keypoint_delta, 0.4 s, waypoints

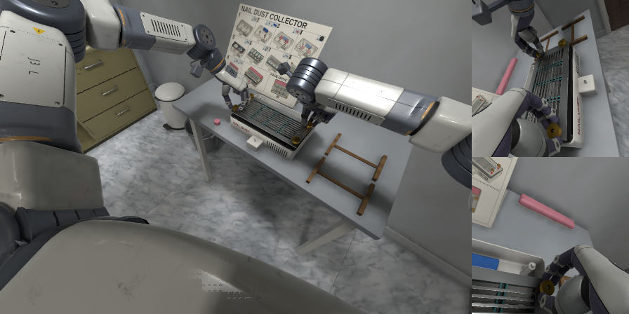R 244 426 444, 0 100 1, 88 -1 48, 17, tips 16 31 124, 23 62 125, 6 64 125, -10 43 56, -22 42 51. L -1 425 530, 2 100 0, -98 2 19, 17, tips 15 -30 124, 24 -63 126, 6 -62 125, -10 -43 56, -22 -42 51. Base. Head 23 54. Camera 520, 0 81 58, 100 0 0

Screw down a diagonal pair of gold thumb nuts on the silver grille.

R499499499514500511492500488t500507498i500496499m500496498r500500500l500500500 L500498497506500507494500498t500500499i499502499m500501499r500501503l501502504 B500500500
